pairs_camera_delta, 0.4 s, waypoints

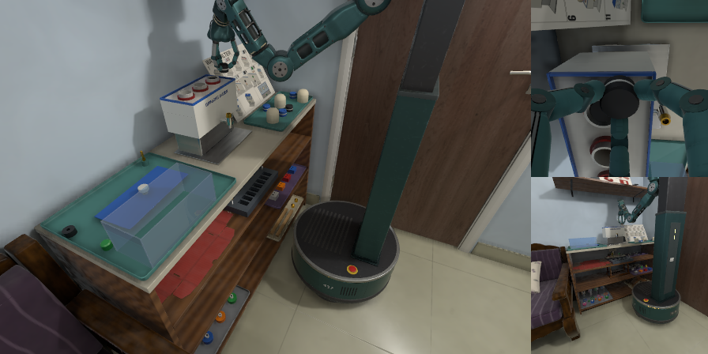R -163 -437 1077, -3 73 68, 55 59 -60, 32, tips 0 -24 152, 21 12 152, -21 12 152. Base. Camera 1362, -2 -79 -61

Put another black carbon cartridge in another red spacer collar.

position x=-64 y=+46 z=-67 rotation rx=-4.3 ry=+1.7 rz=-1.4 grip=-15 thumb thumb_x=+0 thumb_y=+12 thumb_z=-5 index index_x=-16 index_y=-10 index_z=-8 middle middle_x=+16 middle_y=-9 middle_z=-8 | base forward=+0 left=+0 turn_left=+0.0
